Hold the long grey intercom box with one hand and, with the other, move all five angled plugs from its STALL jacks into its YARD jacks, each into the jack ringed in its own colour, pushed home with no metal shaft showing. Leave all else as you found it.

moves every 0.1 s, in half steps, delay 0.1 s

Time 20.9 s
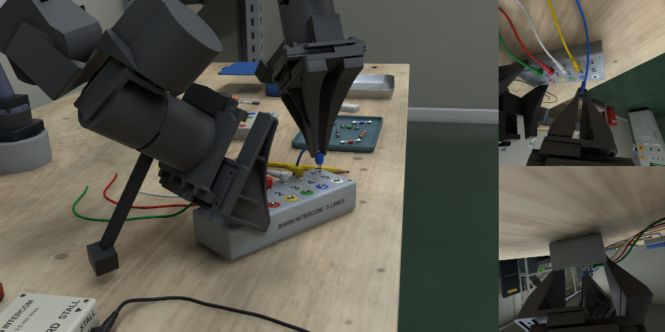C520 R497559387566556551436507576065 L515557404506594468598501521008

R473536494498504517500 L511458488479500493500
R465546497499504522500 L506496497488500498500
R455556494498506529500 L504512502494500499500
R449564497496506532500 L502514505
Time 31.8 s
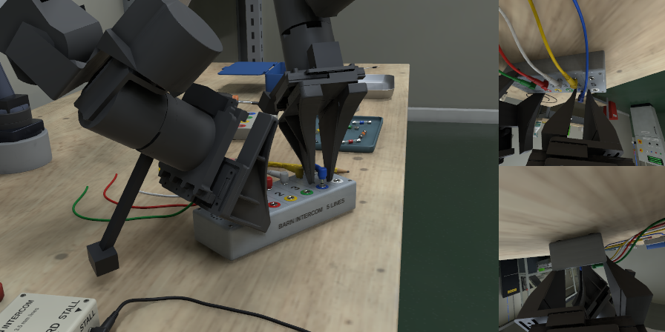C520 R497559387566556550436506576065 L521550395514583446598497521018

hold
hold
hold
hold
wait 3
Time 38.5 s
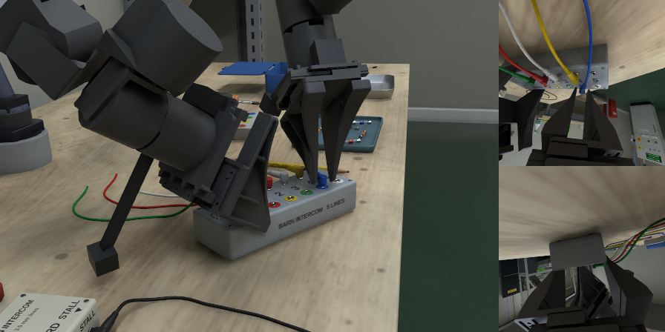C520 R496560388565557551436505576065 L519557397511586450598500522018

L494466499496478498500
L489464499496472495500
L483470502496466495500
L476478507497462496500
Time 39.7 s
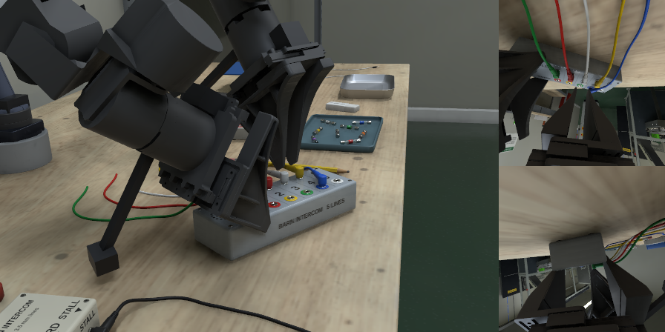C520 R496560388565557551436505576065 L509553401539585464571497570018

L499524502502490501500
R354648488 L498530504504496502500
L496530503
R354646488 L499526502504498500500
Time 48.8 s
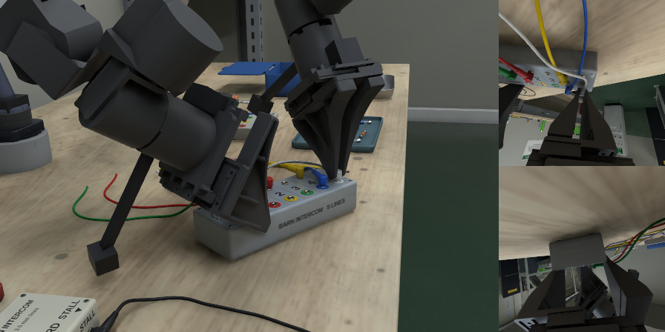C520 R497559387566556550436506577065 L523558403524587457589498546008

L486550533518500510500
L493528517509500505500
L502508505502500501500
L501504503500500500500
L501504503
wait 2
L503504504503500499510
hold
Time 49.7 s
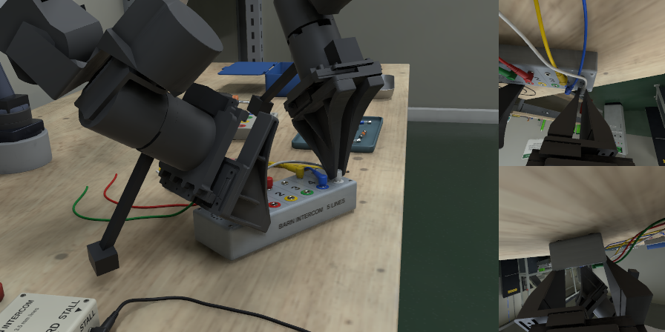C520 R497559387566556550436506577065 L524557402525586455589498546008

hold
L504502502500500500500
L500490500498498499500
L497468496496494498500
L496454500493484496500
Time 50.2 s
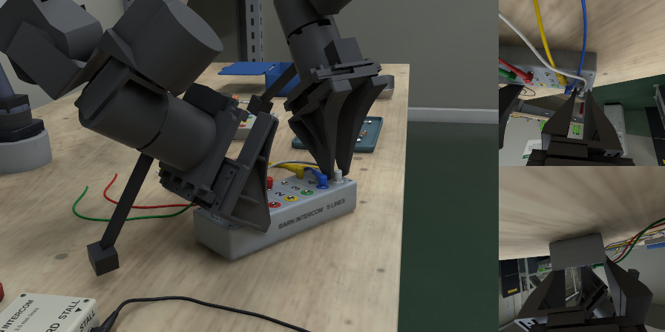C520 R497559387566556550436506577065 L523557402525586455588498547018

L487452502494476494500
L471462507494470494500
L457476511496466495500
R437572495497506535500 L452492517497464496500
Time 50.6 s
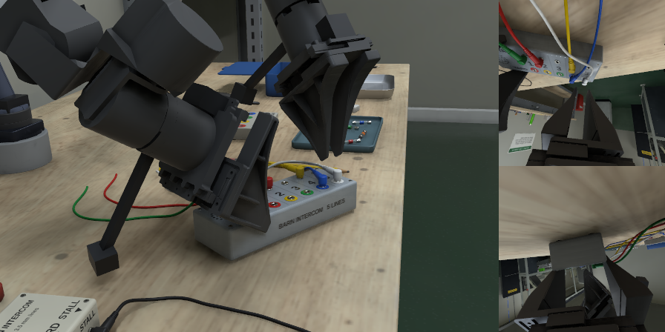C520 R497559387566556550436506577065 L521551403534584457581498559018

R426582493496508541500 L458500514499464497500
R415594492496508548500 L471510511501470498500
R404606493495508554500 L484520507503478499500
R391616495494508561500 L493524505503486499500
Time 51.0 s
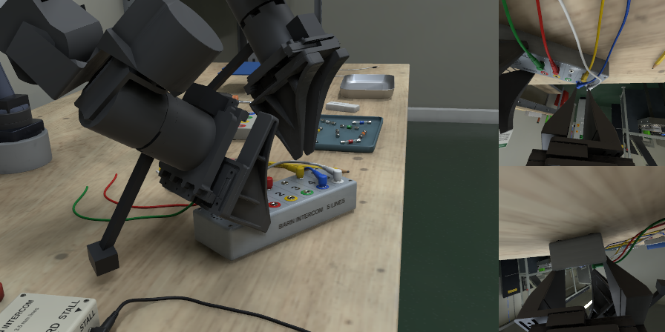C520 R497560387566557550436506577065 L514552405542583464568497573018

R381626492493510567500 L496524503502492501500
R371636490493510571500 L498526499502498501500
R357644490490510577500 L496526498
R350648490490510581500 L496522500
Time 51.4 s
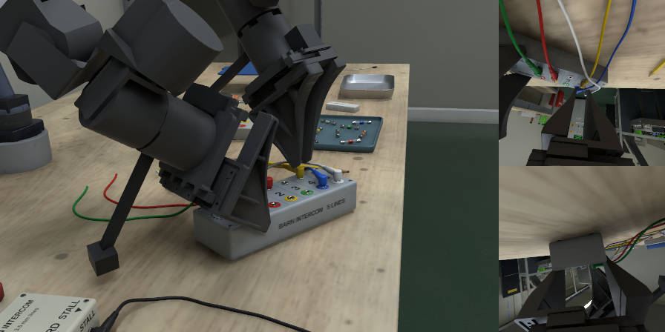C520 R496560388565557550436505576065 L514554405544583466565497576018

R350648490 L497516501
hold
hold
hold
hold
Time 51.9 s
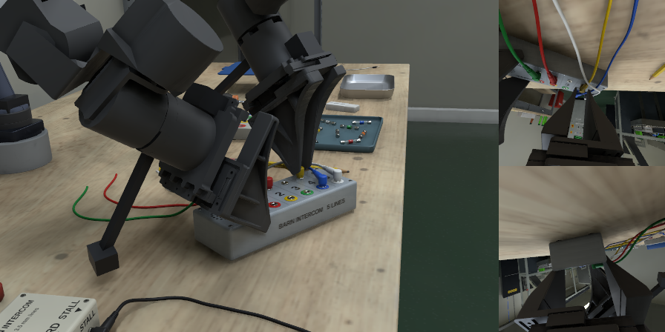C520 R496560388565557551436505576065 L514556405544584467565496576018

L497508501502500501482
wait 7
R346650489489512583500 L506486489495500497500
R344654489 L514462478488498493500
R339656489488512585500 L518440467479500488500
R335660489488512587500 L524418456472500485500
R330662489488512589500 L532392447464500478500
R324666488486512593500 L536368438457498474500
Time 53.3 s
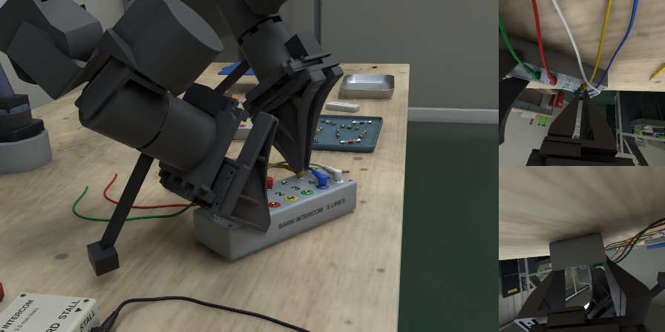C520 R496561388564558551436505576065 L515555405544583466565497576008

R324664488 L545346431450498470500
L551332428445496467500
R325662486487512591500 L547328423443496466500
R329660488 L544354428
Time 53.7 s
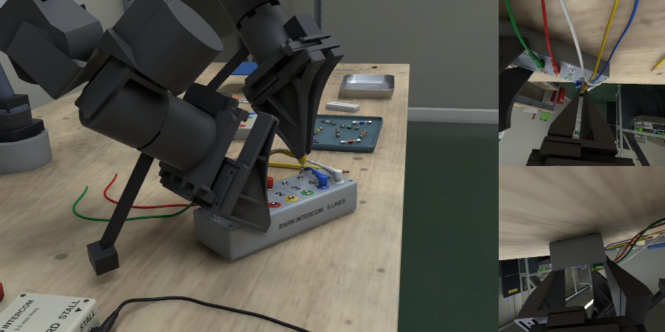C520 R495561388564558550436504577065 L516547402548578460564500577008

R339652486488510585500 L523442471480498487500
R349644488489510578500 L496530507508500502500
R349646488 L493544517514500508500
hold
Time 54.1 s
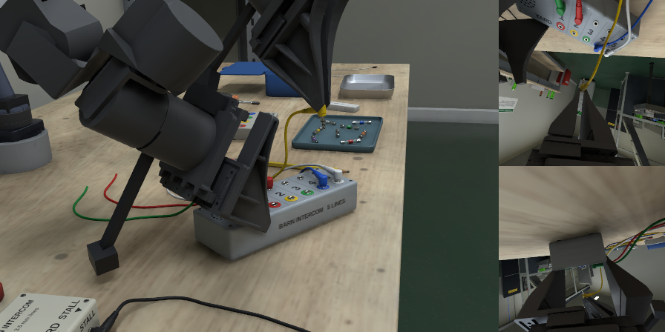C520 R496560388565557550436505577065 L519537397553569451564505577008

L496514503
hold
R354646488489510578500 L500512500
R377626492491510566500 L504530502505506503500
R404604493493508553500 L504548502511512506500
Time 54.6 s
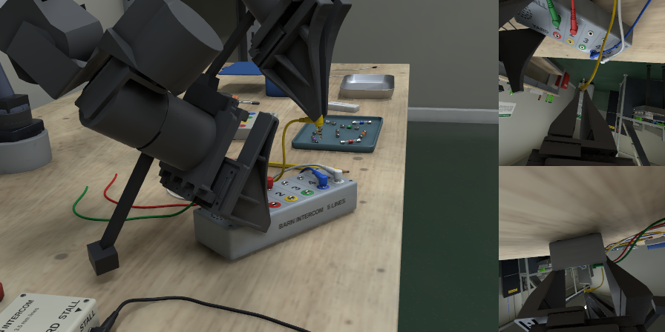C520 R496560388565557550436505577065 L519539398552571453564504577008

R429580493497506539500 L502552501512518507500
R453556495497504526500 L496540498511520506500
R474530497499502513500 L488522493509522505500
R493508501501500503500 L480510487507524504500
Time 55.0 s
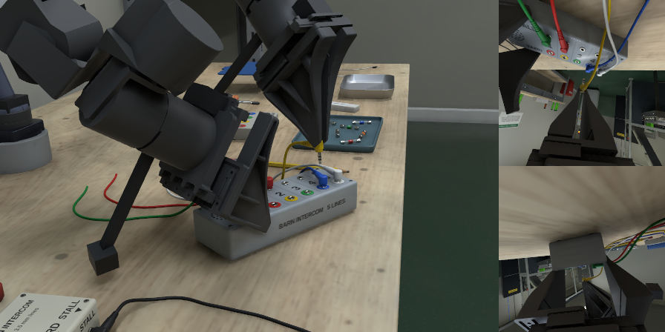C520 R497559387566556550436506577065 L518547398545576452572502570008

R497502501500500500500 L484504487505522503500
R496504503500500500510 L484504484505522503500
R492504498 L481506485505522503500
R489506496501500503500 L479506484505522503500
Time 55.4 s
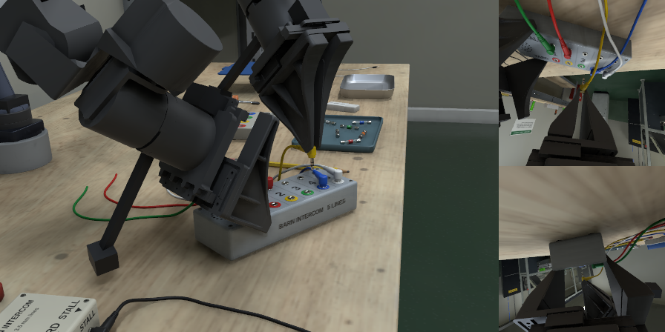C520 R497559387566556550436507577075 L516547396537578450580501560008

R492502498 L479504484506522501500
R493498496 L480502482506522501500
R489496491 L481502485506522501500
R483498489 L483502486505522503500
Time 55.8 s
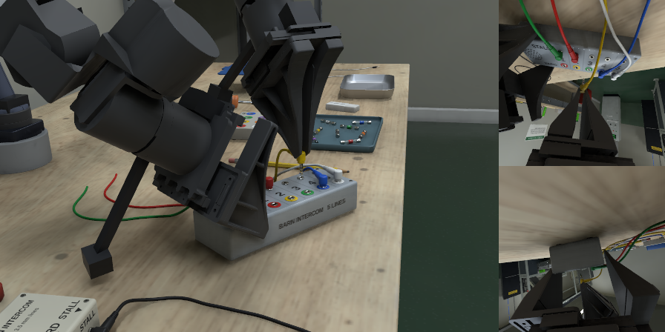C520 R495560387566556550436506577075 L513548393530580448587499549008

R476500485 L486504488507522504500
R474502481 L488506489507522504500
R477502483 L488512493507522504500
R483500489 L487516495507520504500
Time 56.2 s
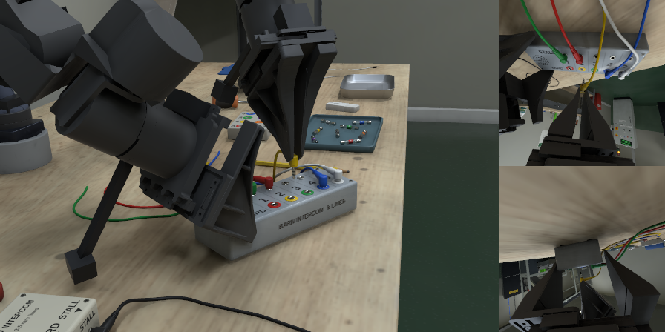C520 R492560384566556550436506577075 L511548392522582448592499538008

R489500494 L489516491504514502500
L498512492
hold
hold
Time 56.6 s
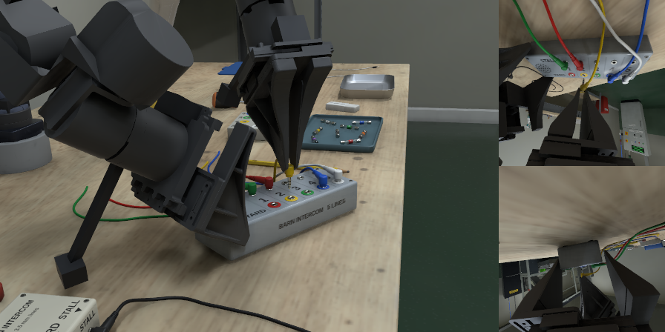C520 R491560383566556550436506577075 L510550391518584449595500532008

R496500500501500498460 L498502495
R496500500501500498460
R497500501500498500460
R496500503500498500490
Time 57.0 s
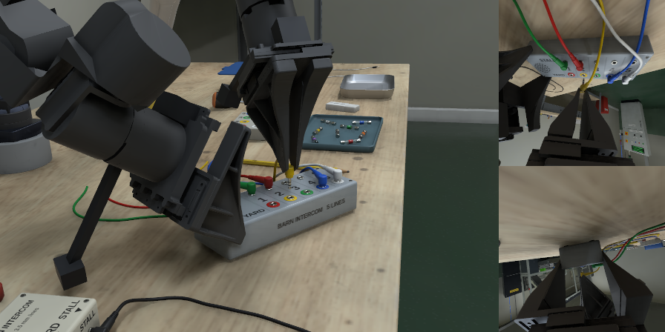C520 R491560383566556550436506577065 L510550391518584449595499532008

R497500501500500500490
R498500499500500500490
R486512497499502506500
R467536498499504518500
R458546497498504524500
R458548497498504524500
R456546496
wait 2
L499510493
L501518494
L501522494
L495528497503502504500
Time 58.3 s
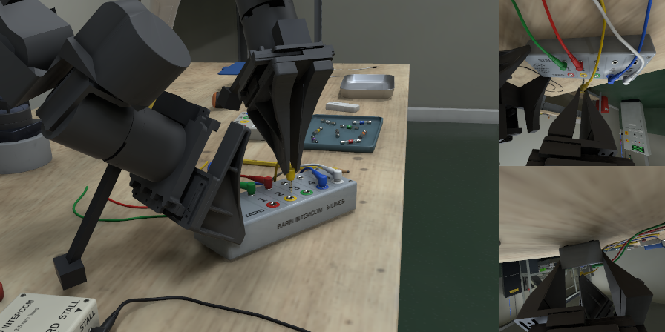C520 R490560383566556550436506577065 L510551391518584448595499532008

L494536506507502504500
L490542510511502506500
L492546518512500507500
L487552520516500509500
hold
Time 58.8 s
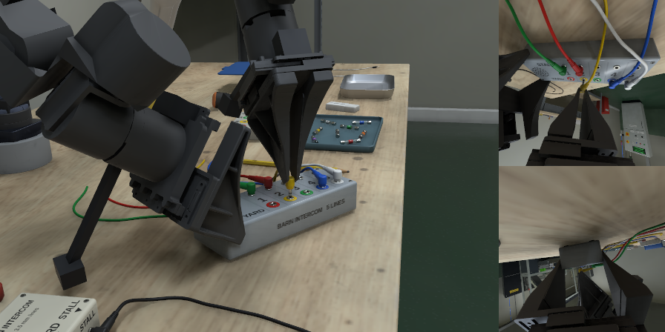C520 R490560383566556550436506577065 L510553390517584449595500531008

L490552522
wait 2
L479588546527500513507
L471620566539500517500
L463636580547500522500
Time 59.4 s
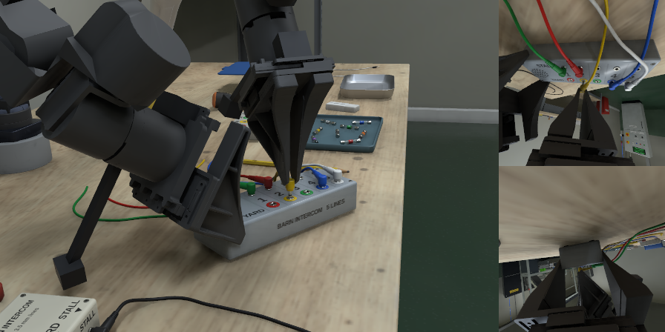C520 R490560383566556550436506577065 L510555391517584449595500531008

L460644594553498524500
L451654601558500527500
L452664613561500529500
L444670618565500531500
L441676623569498531500
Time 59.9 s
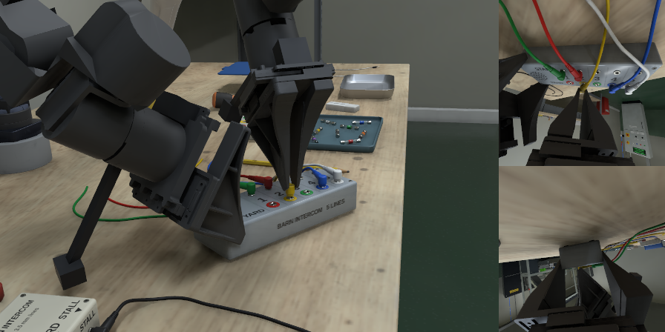C520 R490560383566556550436506577065 L510557391517585450595499531009

L439676631573498533500
L439682640575498534500
L436688645578498536500
L435690647
L441668627569500533500
L451644605558500527500
L463620584547500523500
L473598565536500518500
L477572549527500513500
L486548533518500508500
L496524520509500505500
L497504505502500501500
L496500503500500500500
L500500504
L502500505
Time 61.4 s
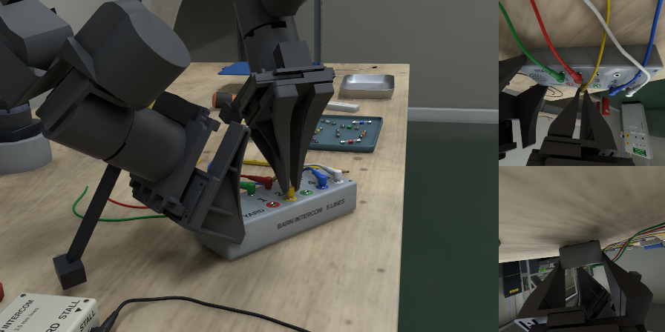C520 R490560383566556550436506577065 L510556390517584449595500531008

hold
L496498503500502500510
hold
hold
L500498500500500500500
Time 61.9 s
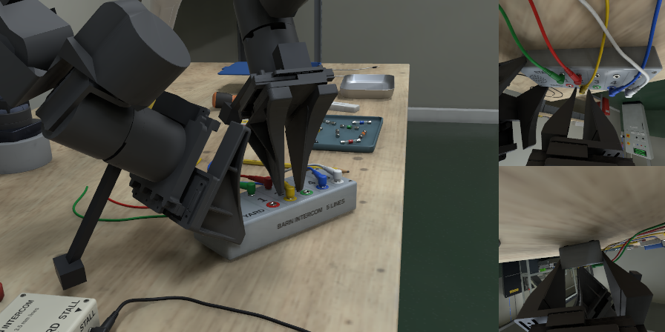C520 R490560383566556550436506577065 L510556391517584449595500531018

L500494500
L500480500498494499500
L499468502496486498500
L493464505496476495500
L479468509497468496500
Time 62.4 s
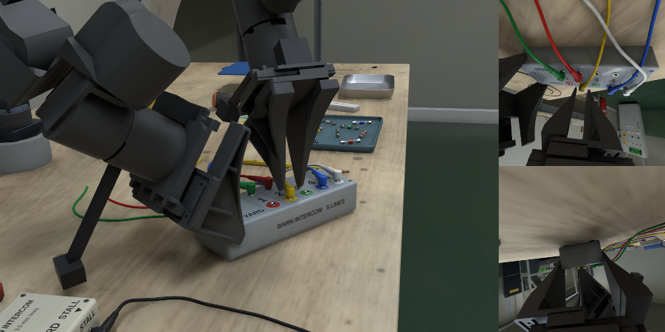C520 R490560383566556550436506577065 L510554391520584449593500536018

L462478515498462495500
R456548496497504526500 L451488519500458496500
R447556496497506530500 L452498521502458496500
R439566494499506536500 L462504520504462497500
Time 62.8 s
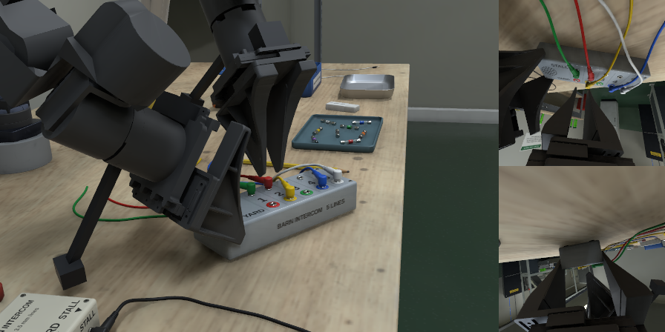C520 R490560383566557550436506577065 L504551393532583455583498555018

R429576493497508542500 L476510514503470499500
R418586496497508546500 L489514508504480500500
R409594495496508553500 L496520503504488500500
R400602495496508557500 L497526501
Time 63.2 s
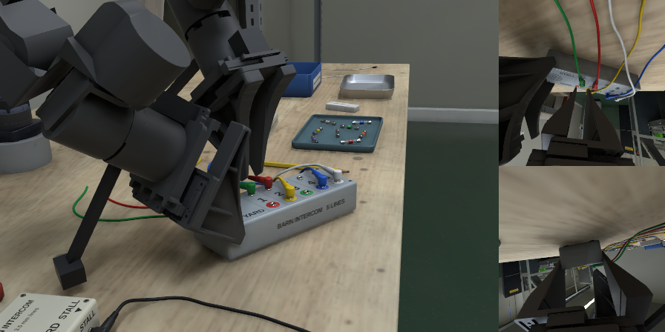C520 R490561383565557550436506577065 L500553395540584462573496568018

R389612494495510563500 L497528501
R381618496493510567500 L498524499
R378620494
hold
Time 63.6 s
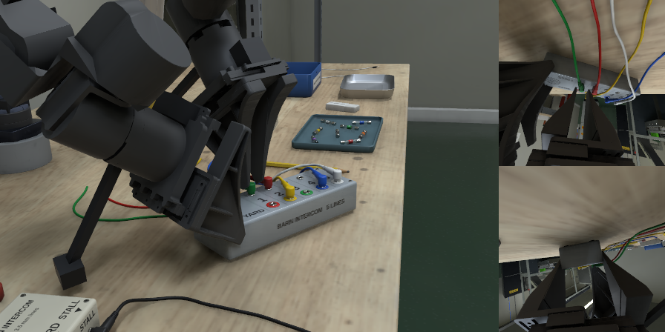C520 R490561383565557550436505577065 L500555395541584463572496569018

L496512503
hold
hold
R379620492493512567500
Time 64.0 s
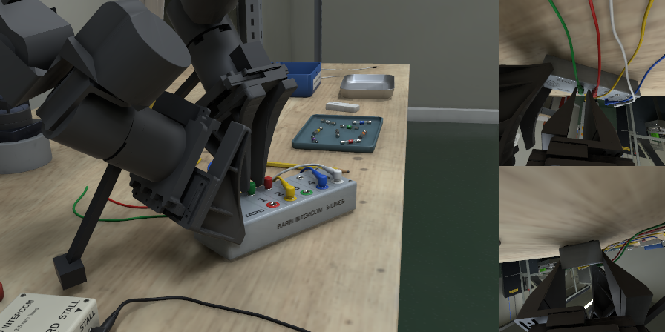C520 R490561383565557550436505577065 L500556395540584463572496569018

hold
hold
L497510501502500501481
hold
L497508501
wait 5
L505486491495500497500
L512462479488498493500
L515440465478500490500
L525418454471498486500
L525392443461498483500
L529366431454498479500
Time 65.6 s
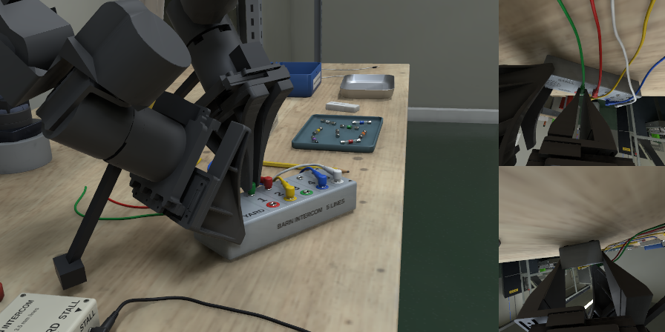C520 R490561383565557550436505577065 L501556395540583462572497570008

L533346424447498476500
L542328420442496473500
L543322418438496472500
L541334417
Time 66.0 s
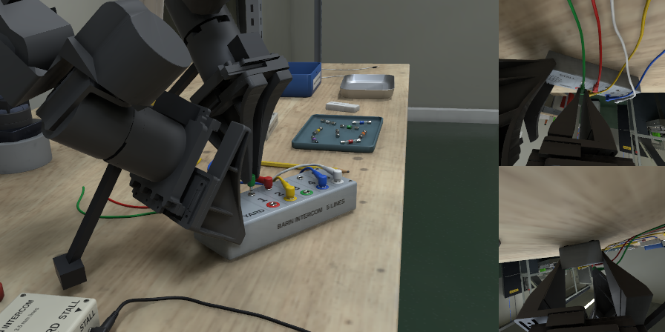C520 R490561383565557550436505577065 L501551394542581459572498569008

L523408451468496484500
L508498490497498496500
L501540514512498502500
L497536510
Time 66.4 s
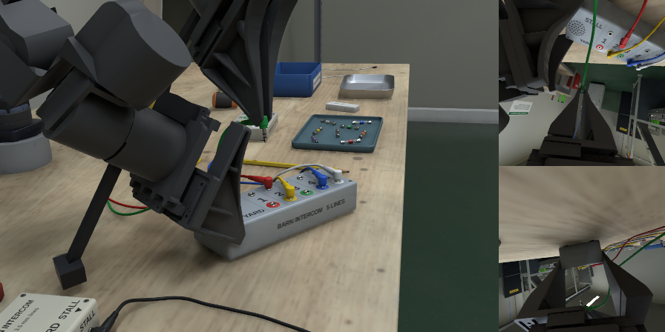C520 R490561383565557550436505577065 L504537386547569446572506570008

hold
hold
R390610492494510561500 L514536512511510504500
R404600493495510554500 L528556520518522508500
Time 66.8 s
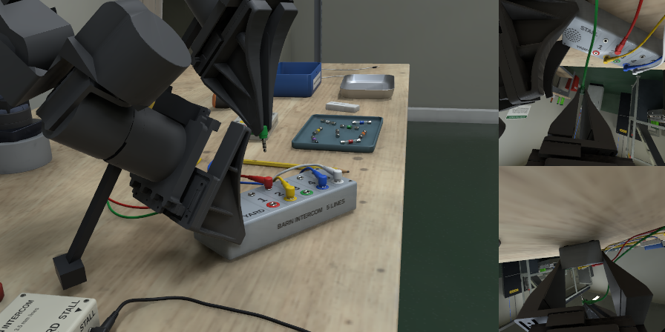C520 R490561383565557550436505577065 L504539387547571447572504570008

R416590495496510548500 L542558532524532511500
R428580494496508541500 L553542541525536509500
R439568494497508535500 L549528539521536507500
R448558494497506530500 L540520531517532507500
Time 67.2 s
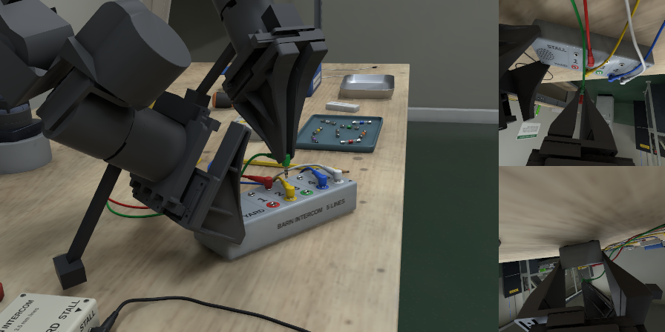C520 R490560383565557550436506577065 L511548392533580451583500556008

R450556495 L525518516511522504500
L515514501
hold
L509508500499500502500
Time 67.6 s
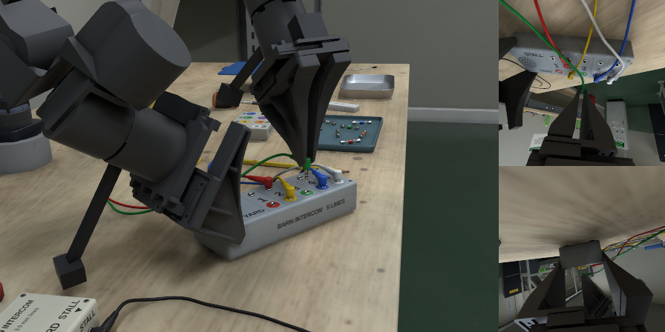C520 R490560383565557550436506577065 L514550394526584452589498545008

hold
hold
hold
L499514502502500501500
L498522504504500502500
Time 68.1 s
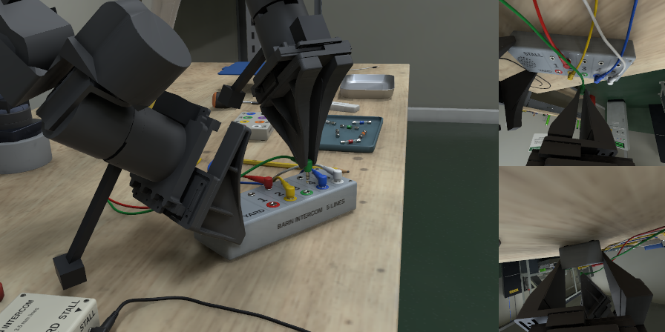C520 R490560383565557550436506577065 L515551394526584452589499545008

L503526504504500502500
L503526504504500502500
L498534508507500504500
L493540517511500506500
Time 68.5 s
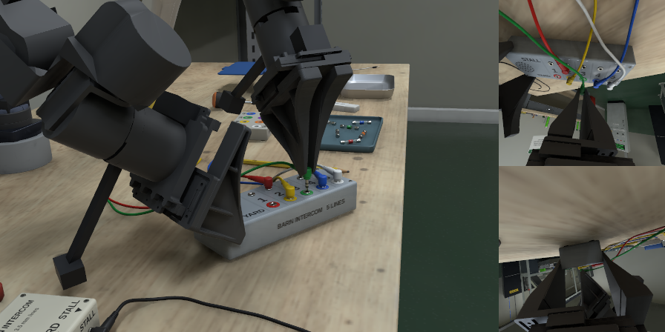C520 R490560383565557550436506577065 L515553395525585453589499545008

L490546522514500508500
L490552526518500510500
L488552525
hold
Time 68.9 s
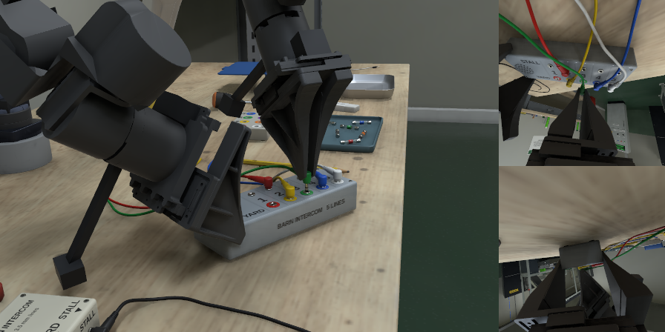C520 R490560383565557550436506577065 L515554395525585453589499545008

hold
L479586546528500515507
L469618565538500519500
L461634579547500523500
L455642594552500526500
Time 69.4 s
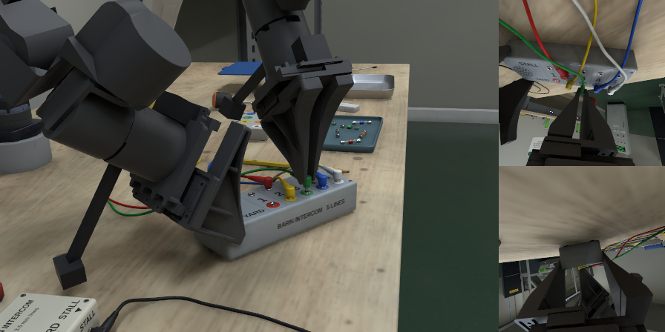C520 R490560383565557550436506577065 L514556395524585454589499545008

L449652602556500531500
L446660610560500533500
L441666616564500533500
L437666623566500534500
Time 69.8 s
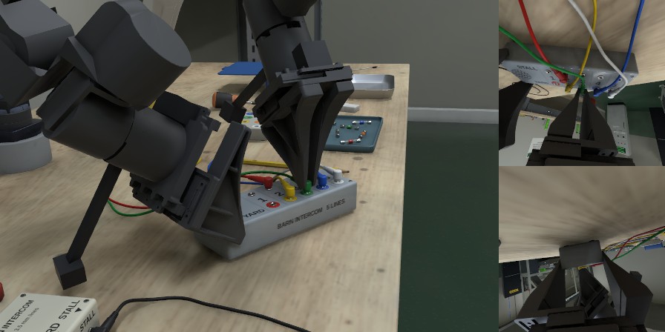C520 R490560383565557550436506577065 L514557395524586455589499545009

L437674632569498536500
L433680639573498538500
L430686644575500539500
L426686642
L435666626566500534500
L447646605557498529500
L460622585546498525500
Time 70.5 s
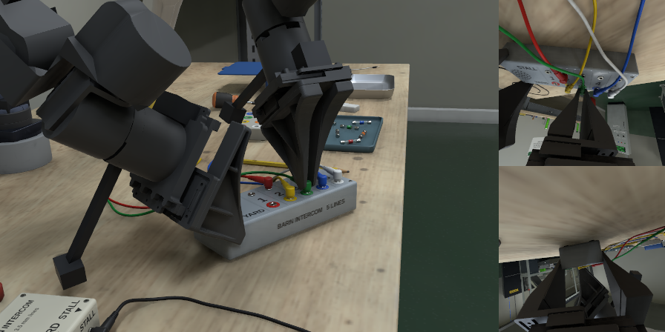C520 R490560383565557550436506577065 L515557395524585454589499545008

L472600567535498519500
L475576550528500515500
L483552534519500511500
L490528518511500506500
L497510505502500501500
L502506505
L500506504503500499500
hold
hold
L502506505502500501510
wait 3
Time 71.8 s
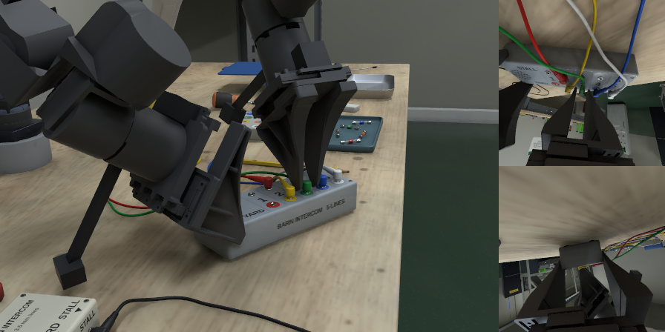C520 R490560383565557550436506577065 L515557395524585453589499545018

L501500503
L503484504499496497500
L501466503497490496500
L498458504496480495500
L486460504494472494500
L472470505494468494500
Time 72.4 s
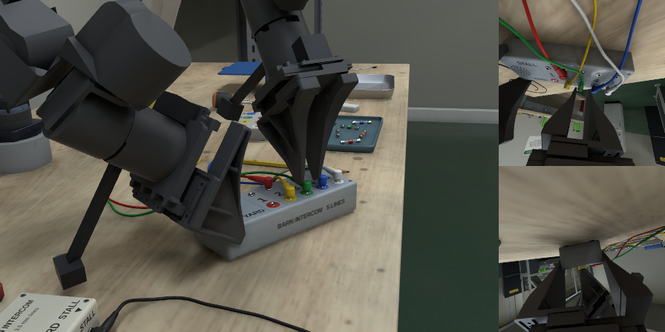C520 R490560383565557550436506577065 L515554395528584454587499550018

L462480511496464495500
L458488514498462495500
R448558494 L459494516500462496500
R437570495498508538500 L465506517502464496500
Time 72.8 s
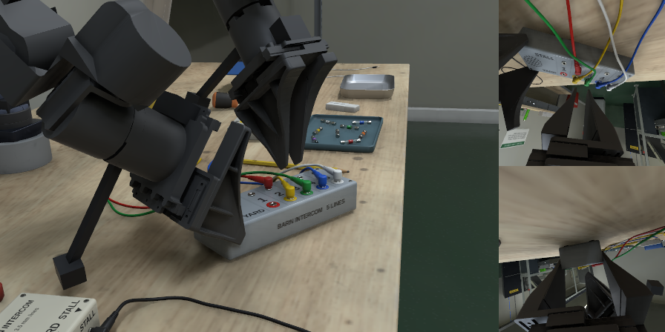C520 R490560383565557550436506577065 L509550396539582458575498566018

R424582497496508544500 L472516517504468497500
R411594496495510550500 L484520512504476497500
R399606497496510557500 L493518505501484498500
R386616496495510563500 L497522501503490499500
